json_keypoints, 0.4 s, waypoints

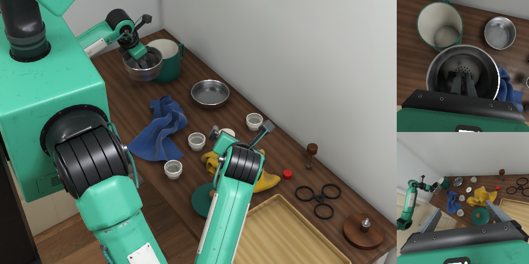R 452 -145 354, 40 75 -54, 64 -64 -43, 110. L 469 481 146, 32 5 -95, 14 -99 -1, 9. Base. Camera -89 -986 1386, 33 63 -71, 88 -47 -1
{"right": {"points": [404.2, -234.1, 418.5, 410.3, -102.8, 381.9, 492.9, -186.4, 326.4]}, "left": {"points": [430.7, 474.8, 259.4, 471.0, 466.5, 145.7, 467.0, 495.4, 145.9]}, "base": [0.0, 0.0, 0.000]}

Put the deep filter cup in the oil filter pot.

{"right": {"points": [404.1, -234.1, 418.4, 410.2, -102.8, 381.8, 493.0, -186.3, 326.5]}, "left": {"points": [498.9, 502.9, 283.3, 538.8, 498.1, 169.8, 536.3, 518.0, 169.8]}, "base": [0.1, -0.4, 0.000]}
